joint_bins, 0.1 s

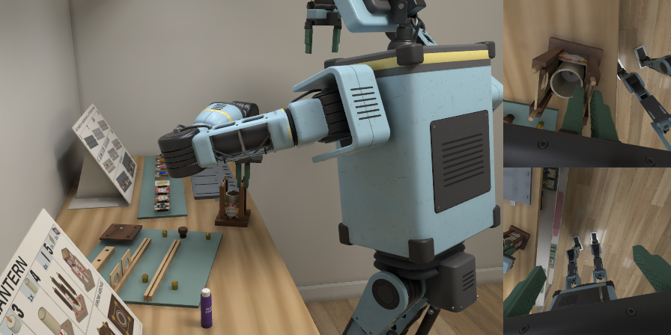R joints 135 23 -80 81 118 -115 67, 417 -113 491, 0 0 -100, 0 -100 0, 110. L joints 76 55 -70 125 77 -97 24, 365 237 118, 0 -1 -100, -68 -73 0, 10. Torso joints 499. Base. Camera -634 963 578, 76 -57 -31, -60 -80 1

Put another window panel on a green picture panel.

128 128 128 128 128 128 128 255 130 128 130 129 131 125 129 24 128 128 128 128
